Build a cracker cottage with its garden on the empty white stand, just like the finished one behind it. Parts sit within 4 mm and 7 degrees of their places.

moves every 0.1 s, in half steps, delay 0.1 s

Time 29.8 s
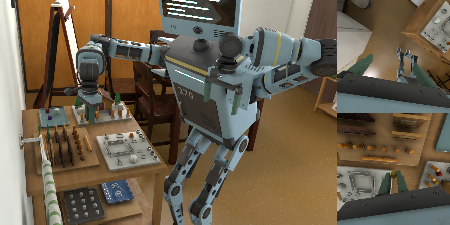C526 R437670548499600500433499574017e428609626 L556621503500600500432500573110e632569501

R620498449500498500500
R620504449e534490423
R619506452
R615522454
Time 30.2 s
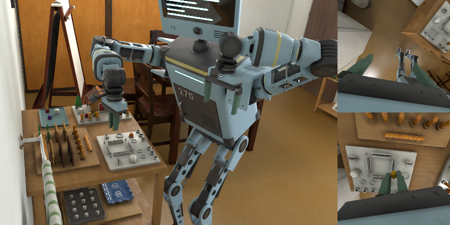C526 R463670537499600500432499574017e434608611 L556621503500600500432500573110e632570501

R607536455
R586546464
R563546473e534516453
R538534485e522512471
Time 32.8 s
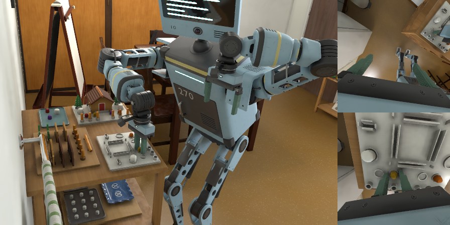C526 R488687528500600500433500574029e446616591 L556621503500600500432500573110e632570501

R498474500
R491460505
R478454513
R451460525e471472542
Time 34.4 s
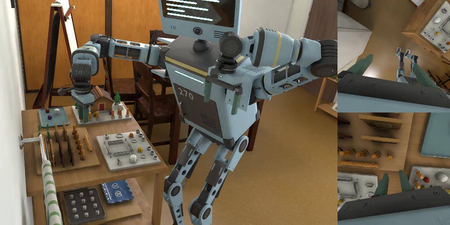C526 R421675563500600500433500574029e426613640 L556621503500600500432500573110e632570501

R379502563e498508531
R383510562500500500500e499512520
R391520557e499514508
R411528546
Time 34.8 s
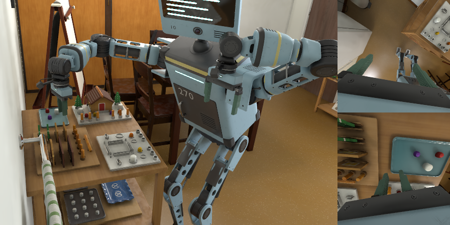C526 R395676576500600500433500574029e425615647 L556621503500600500432500573110e632570501

R434534535
R458528520
R479518509
R492510503
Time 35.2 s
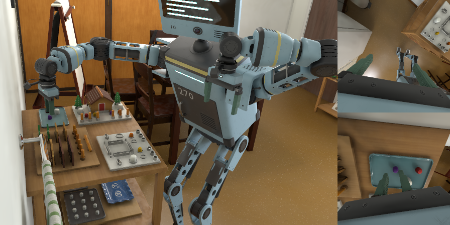C526 R379682584500600500433500574029e425618646 L556621503500600500432500573110e632570501

R498502500
hold
hold
hold
R502504500
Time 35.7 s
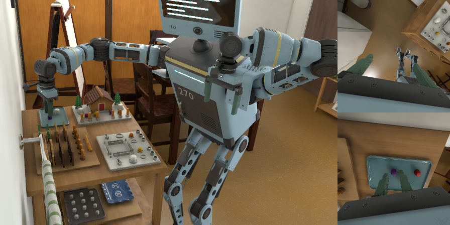C526 R378683585499600500433499574029e425619646 L556621503500600500432500573110e632570501

R502510500498502502500
R502520500
R500526500
R500520500
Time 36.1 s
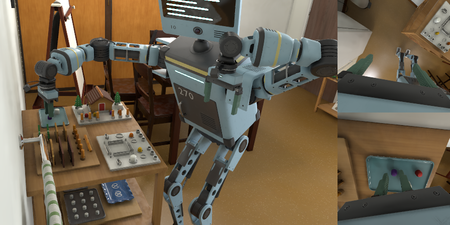C526 R379685585498600499433499574029e425620647 L556621503500600500432500573110e632570501

hold
hold
R500498500500500500487
hold
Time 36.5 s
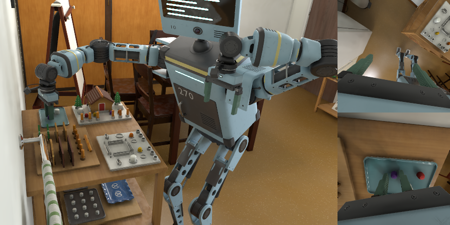C526 R379688585498600499433499574029e425621647 L556621503500600500432500573110e632570501

hold
hold
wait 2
R500490500
R504478499
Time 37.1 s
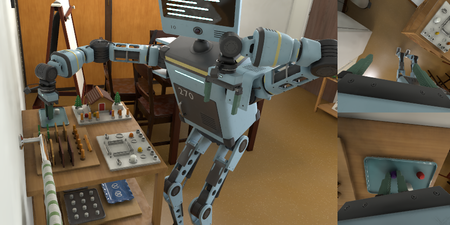C526 R379688585499600499433499574017e425621647 L556621503500600500432500573110e632570501

R515464494
R535458487e502472512
R561462476
R584474466
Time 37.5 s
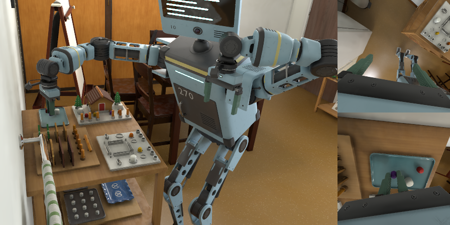C526 R382681583498600499433499574017e425617648 L556621503500600500432500573110e632570501

R604488460502498500500
R615496454
R623500451e500492484
R625500451e500488474
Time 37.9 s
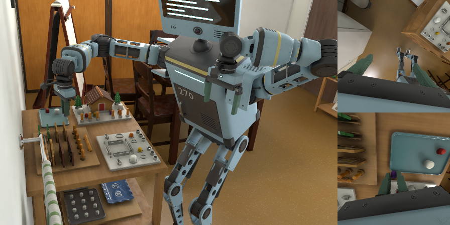C526 R403678575498600500433499574017e425615649 L556621503500600500432500573110e632570501

R625500453e501490464
R625498451e503488449
R625502451e506492437
R625500451e509492430
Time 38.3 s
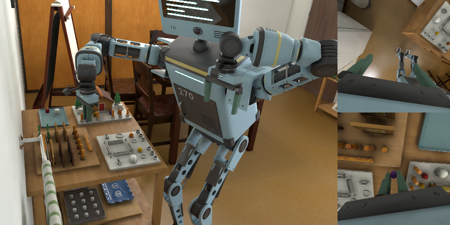C526 R430677565498600500433499574017e426612642 L556621503500600500432500573110e632570501

R625500451e514494421
R625502451e519496415
R621502451e526494410
R611504457
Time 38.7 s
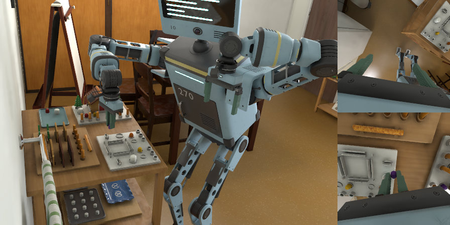C526 R457678555499600500433499574017e428611625 L556621503500600500432500573110e632570501

R592510463
R569520475
R540518484
R519512491
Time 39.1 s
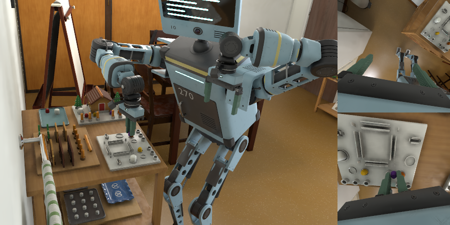C526 R478680547499600500433500574017e434611610 L556621503500600500432500573110e632570501

R508506497
hold
hold
hold
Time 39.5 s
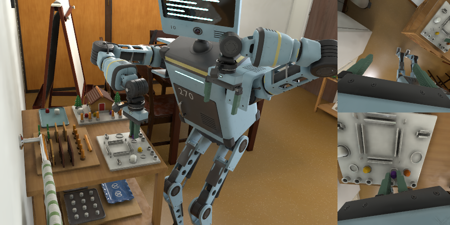C526 R480682546500600500433500574017e435613607 L556621503500600500432500573110e632570501

hold
R498504500
R500510500502500498500
R500520500
R500526500
R500520500
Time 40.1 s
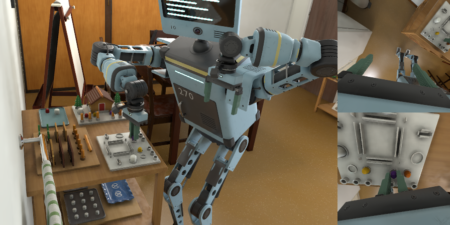C526 R480684546500600500433500574017e435614607 L556621503500600500432500573110e632570501

R500508500
R500504500
hold
hold
hold
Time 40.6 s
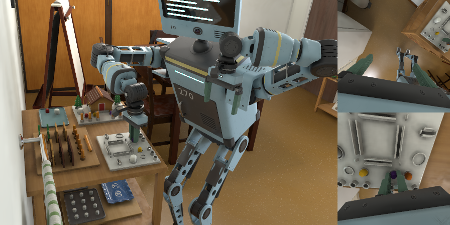C526 R480686546501600500433500574017e435616607 L556621503500600500432500573110e632570501

R500502500500500500512
hold
hold
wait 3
R500490500
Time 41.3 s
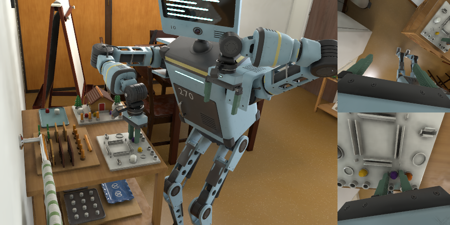C526 R480687546501600500433500574029e435616607 L556621503500600500432500573110e632570501

R500476500e500482502
R498458500e501468506
R493450505
R476454513
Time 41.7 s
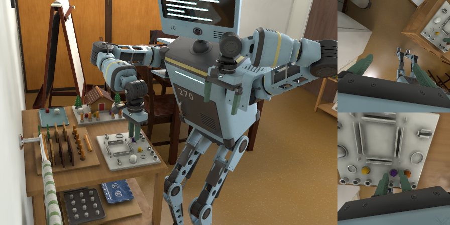C526 R480682546501600500433500574029e435612608 L556621503500600500432500573110e632570501

R455472526500500500506
R428482538
R406494551
R391500561e471506597
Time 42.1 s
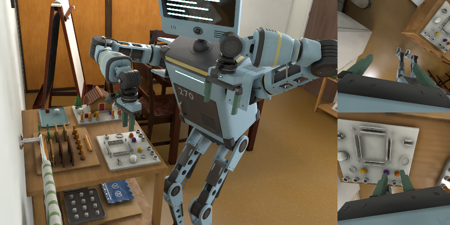C526 R471674551500600500433500574035e431609617 L556621503500600500432500573110e632570501

R384502564e477504600
R382500564e485504597
R382498564
R382500566
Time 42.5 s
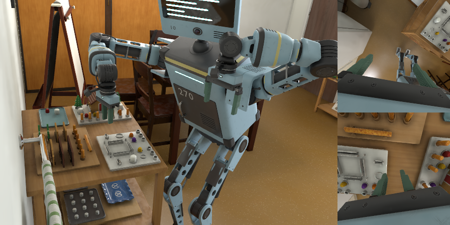C526 R446674564500600500433500574035e426610639 L556621503500600500432500573110e632570501

R380502567
R380500565e503508566
R382500564e505502552 Le500500500
R384498564e506506544
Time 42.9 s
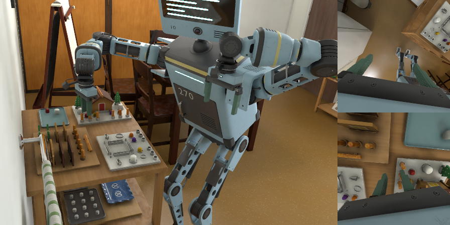C526 R421675578500600500433500574035e426613655 L556621503500600500432500573110e632570501

R384498564e504506530
R389512563e503510520
R400512554e501510510
R424522538e500512502
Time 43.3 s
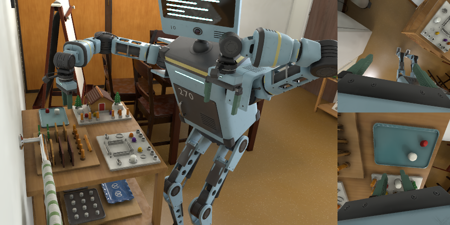C526 R396675592500600500433500574035e427615662 L556621503500600500432500573110e632570501

R449530527e497512494
R472524514
R487516506
R496508501
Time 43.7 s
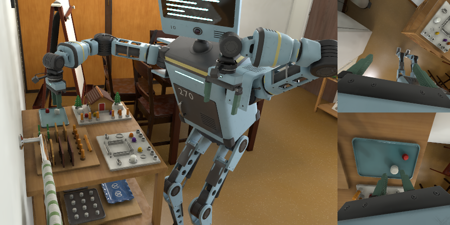C526 R383680598500600500433499574035e426617662 L556621503500600500432500573110e632570501

hold
hold
R500500500
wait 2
R500504498498502498500
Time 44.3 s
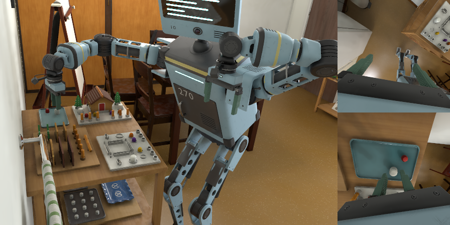C526 R383681599499600500433499574035e426617662 L556621503500600500432500573110e632570501

R500510498
R500522498
R500530500
R500526500
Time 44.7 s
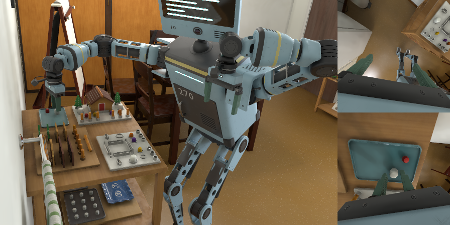C526 R383684598500600500433500574035e426618662 L556621503500600500432500573110e632570501

R500516500
hold
hold
R500500500500500500497
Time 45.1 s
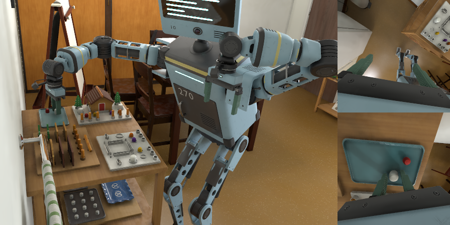C526 R383687598500600500433500574035e426620661 L556621503500600500432500573110e632570501

hold
R500500500500500500496
hold
R500500500500500500497
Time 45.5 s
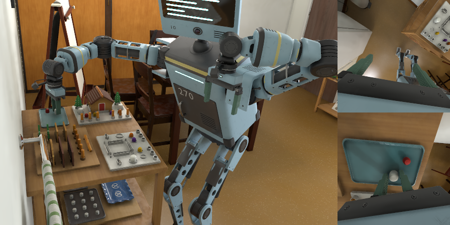C526 R383687598500600500433500574031e426620661 L556621503500600500432500573110e632570501

hold
R500500500500500500497
hold
R500500500500500500497
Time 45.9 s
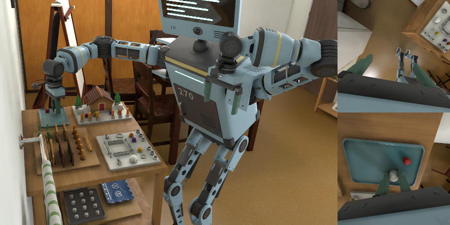C526 R383687598500600500433500574025e426620661 L556621503500600500432500573110e632570501

hold
hold
hold
R500490500
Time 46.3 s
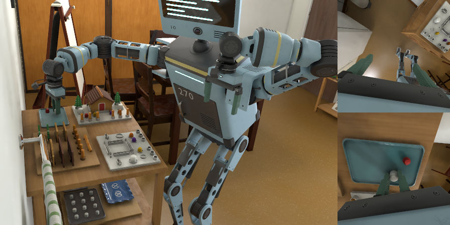C526 R383687598500600500433500574023e426620661 L556621503500600500432500573110e632570501

R504476497500500500497
R515454492500500500496
R530440484500500500509
R555440470500500500497e503472504
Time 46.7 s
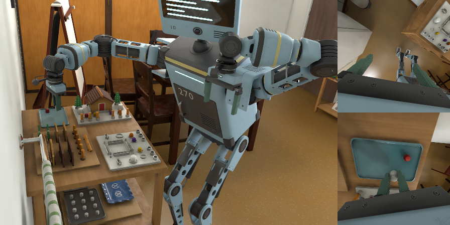C526 R385680597500600499433500574020e426618662 L556621503500600500432500573110e632570501

R577450457e502472498
R596468447e501478492
R607484441502498500496
R613494438502498500509
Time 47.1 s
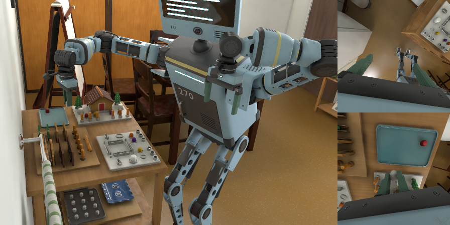C526 R402671588500600499433500574019e427613662 L556621503500600500432500573110e632570501

R616500436500500500497
R616500436500500500496e495490450
R615500436500500500509e497484436
R615500436e500484427
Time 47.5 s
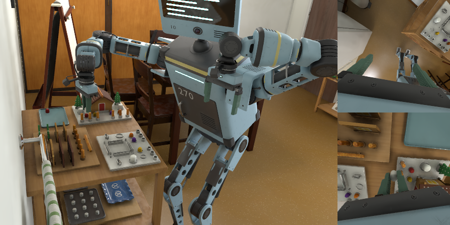C526 R427671574499600500433499574018e426611653 L556621503500600500432500573110e632570501

R615502436500500500497e503486421
R611514439500500500509
R603528444
R584536452500500498509
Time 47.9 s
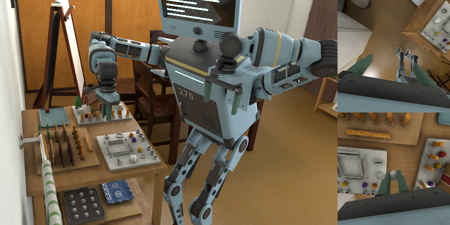C526 R452673561499600500433499574019e427609636 L556621503500600500432500573110e632570501

R562540465
R538532479
R519518491
R506508497
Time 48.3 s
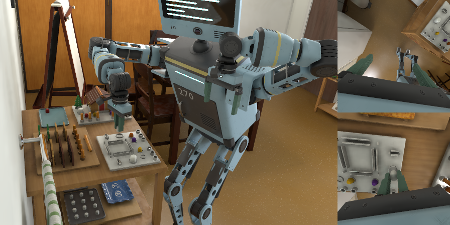C526 R464680555500600501433499574019e429612623 L556621503500600500432500573110e632570501

hold
hold
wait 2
R498504498
R498510498498500500500
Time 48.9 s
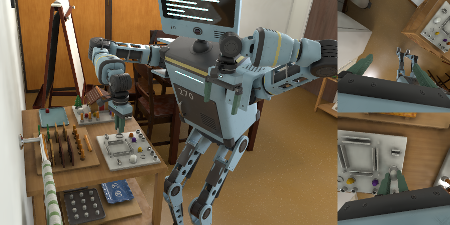C526 R464681555500600500433500574019e429613622 L556621503500600500432500573110e632570501

R500520498e498504502
R500524500e500506498
R500520500
R500512500
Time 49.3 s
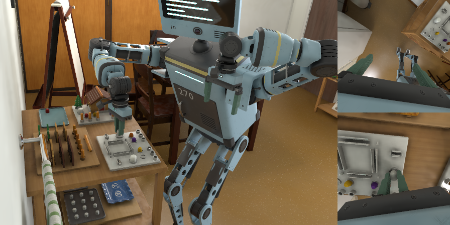C526 R464684554500600499433500574019e429614622 L556621503500600500432500573110e632570501

hold
hold
R500504500500500500516
hold
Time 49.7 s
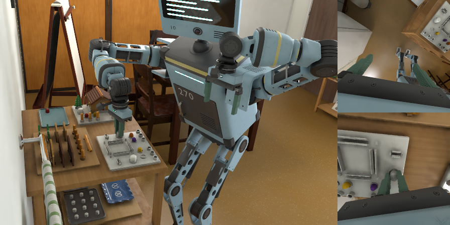C526 R464685554500600499433500574019e429615622 L556621503500600500432500573110e632570501

hold
hold
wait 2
R500488500
R498474500
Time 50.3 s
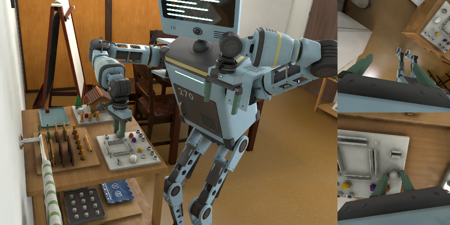C526 R464686554500600499433500574035e429615622 L556621503500600500432500573110e632570501

R494458503
R487450508500500500497
R464456519
R440468530500500500497e491484552
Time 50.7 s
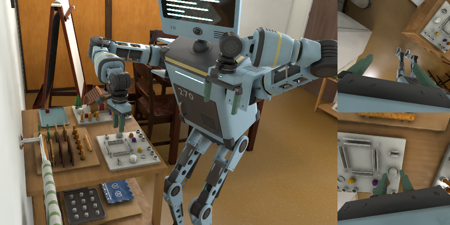C526 R462678555500600499433500574032e429611624 L556621503500600500432500573110e632570501

R415482544e488492572
R398492552e489500580
R385502560502500498500
R381500560
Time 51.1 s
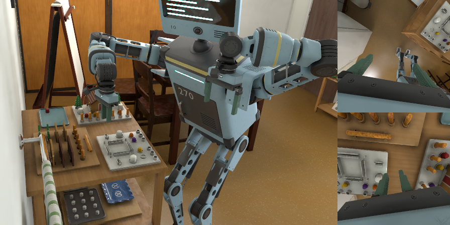C526 R445673563500600499433500574029e426610638 L556621503500600500432500573110e632570501

R379500563
R379500561e502508560
R379502563e504502548
R379500561
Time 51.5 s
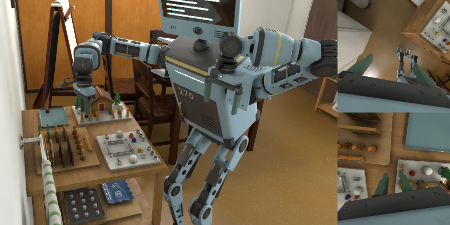C526 R419673576500600499433501574029e426613654 L556621503500600500432500573110e632570501

R379498561
R381506560
R383514558
R390530555e496512488
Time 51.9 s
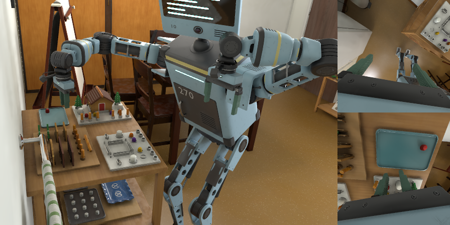C526 R393673589500600500433500574029e426614659 L556621503500600500432500573110e632569501

R411540544
R434540531
R460528516
R479520507
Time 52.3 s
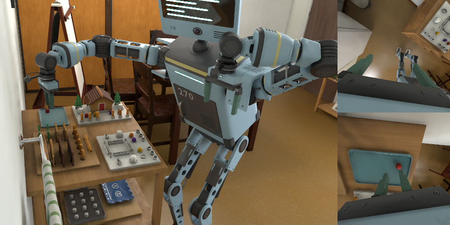C526 R373681600500600500433500574029e425618656 L556621503500600500432500573110e632570501

R492508501
R498504500
hold
hold
hold
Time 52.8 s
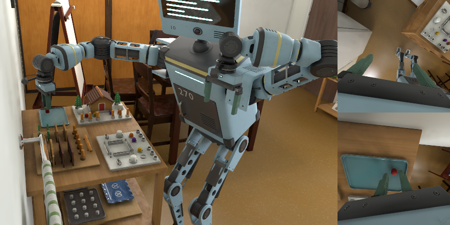C526 R371683601499600500433499574029e425619655 L556621503500600500432500573110e632570501

R500504500
R500510502498500502500
R500520502
R500526500
R500518500
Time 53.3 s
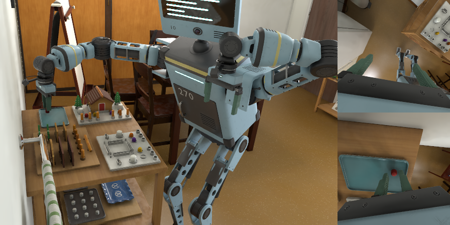C526 R371686601498600500433499574029e425620656 L556621503500600500432500573110e632570501

hold
R500500500
R500500500500500500487
hold
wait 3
